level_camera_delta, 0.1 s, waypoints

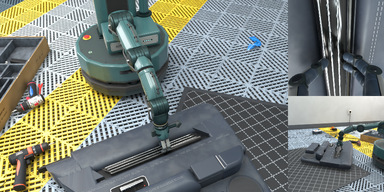R 23 969 714, 5 99 -10, 39 -11 -92, 24, tips 0 -20 122, 10 18 123, -10 18 123. Camera 1049, -4 68 73, 100 6 0

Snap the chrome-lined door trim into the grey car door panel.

R499497502500500500549t500460497i500517500m500517500
